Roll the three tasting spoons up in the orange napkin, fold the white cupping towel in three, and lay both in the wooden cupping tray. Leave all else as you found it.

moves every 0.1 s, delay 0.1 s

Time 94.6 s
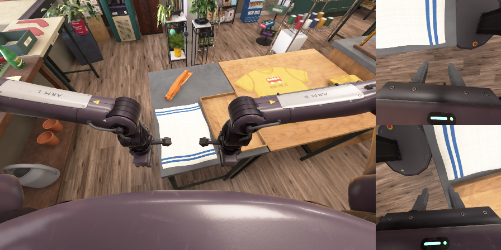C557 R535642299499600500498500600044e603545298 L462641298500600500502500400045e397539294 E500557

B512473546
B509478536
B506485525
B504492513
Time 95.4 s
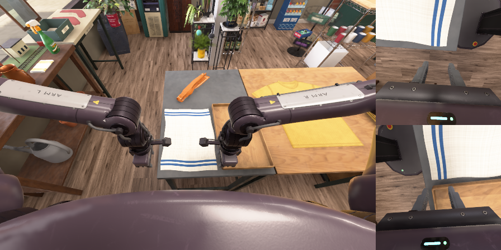C557 R535642299499600500498500600044e603545297 L463642298500600500502500400045e398539294 E500557

hold
R496510496 L515510496
R490521492 L530521492
R489525491 L535524491
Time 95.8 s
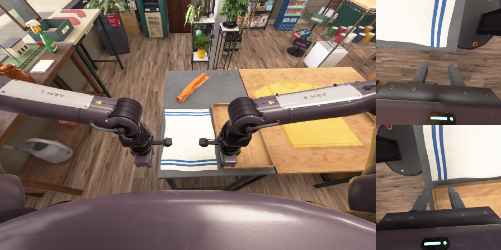C557 R535643298499600500498500600044e602546299 L465643297500600500502500400045e400540297 E500557

R490522491 L532522491
R494513493 L520513493
hold
R499499498 L500499498500500499500
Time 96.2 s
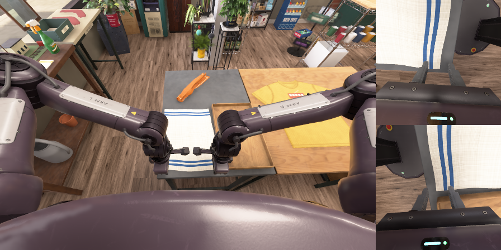C557 R530653294499600500498500600044e596552302 L478652294499600500502500400045e415548305 E500557

hold
hold
hold
R500500501 L500500500
